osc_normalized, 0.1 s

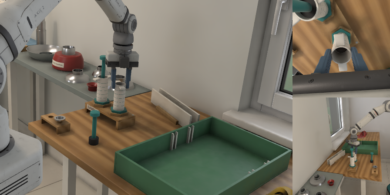R 722 43 152, 0 0 -100, 70 -71 0, 40. Camera -458 -668 639, 83 42 -36, 48 -87 9

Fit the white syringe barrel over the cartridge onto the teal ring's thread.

[0.000, 0.000, 0.000, 0.000, -0.001, -0.189, 0.46]
